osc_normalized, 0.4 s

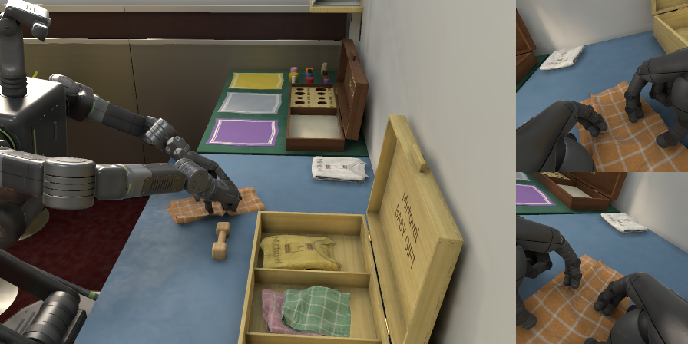R 582 -20 816, -16 32 -93, 82 57 5, 36, tips 16 20 124, 23 70 125, 7 72 125, -10 41 65, -22 40 58. L 543 46 820, 18 -33 -93, -93 -37 -5, 61, tips 15 -9 125, 24 -84 125, 6 -84 126, -9 -41 66, -22 -39 59. Base. Camera 796 -1199 1561, -8 88 -47, 100 8 -1

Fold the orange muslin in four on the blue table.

[-0.005, 0.001, -0.006, 0.000, 0.000, 0.000, 0.26, 0.000, 0.000, 0.000, 0.000, 0.000, 0.000, 0.000, 0.000, 0.000, 0.000, 0.000, 0.000, 0.000, 0.000, 0.000, -0.004, 0.000, -0.030, 0.000, 0.000, 0.000, -0.26, 0.000, 0.000, 0.000, 0.000, 0.000, 0.000, 0.000, 0.000, 0.000, 0.000, 0.000, 0.000, 0.000, 0.000, 0.000, 0.000, 0.000, 0.000]
